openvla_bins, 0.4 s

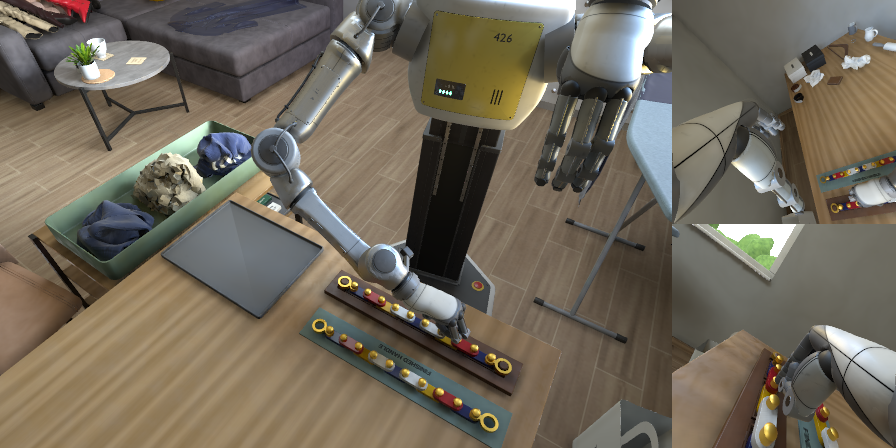R 258 239 898, 38 79 49, 74 6 -67, 0, tips 22 47 87, 19 49 134, 6 47 80, -10 43 71. L 256 -93 487, 1 71 71, 37 -66 65, 104, tips 9 10 133, 25 -112 135, 6 -113 135, -11 -113 131. Base. Camera 863, -1 -71 -71

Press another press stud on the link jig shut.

128 126 126 128 128 128 0 128 128 128 128 130 129 128 128 128 128 128 128 128 128 128 128 128 128 255 128 128 128 128 128 128 128 128 128 128 128 128 128 128 128
